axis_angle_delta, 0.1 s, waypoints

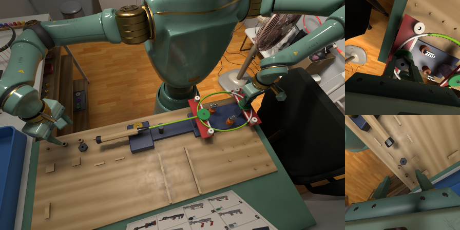R 282 -576 192, 0 1 -100, 84 -54 -1, 68. L 376 148 131, -1 0 -100, 9 -100 0, 32. Base. Camera 631 -325 733, -45 21 -87, 37 93 3

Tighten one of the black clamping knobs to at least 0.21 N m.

right position: 0.0 0.0 0.0
left position: 0.1 -0.1 0.0; rotation: -0.02 0.00 -1.00 30.5; gripper: 2.2
base: 0.0 0.0 0.0
